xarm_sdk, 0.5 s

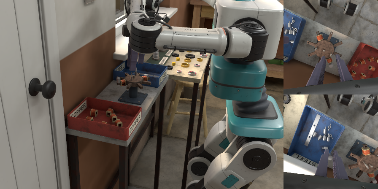R 439 -142 122, 11 -1 -99, -19 98 -3, 14. L 446 34 159, 6 0 -100, -42 91 -3, 32. Base. Camera 211 1196 619, 14 -88 -44, -98 -18 4
right.set_servo_cartesian([439.0, -141.5, 122.4, -178.3, 6.0, -169.1])
right.set_gripper_position(91)
left.set_servo_cartesian([445.8, 33.6, 159.0, -178.4, 3.1, -155.1])
left.set_gripper_position(210)
base.move(0.0, 0.0, 0.0)

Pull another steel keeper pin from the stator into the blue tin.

right.set_servo_cartesian([478.7, -213.9, 67.3, -180.5, 11.3, -189.0])
right.set_gripper_position(0)
left.set_servo_cartesian([395.0, -32.0, 122.8, -179.8, 0.0, -142.1])
base.move(0.1, -0.1, 0.0)
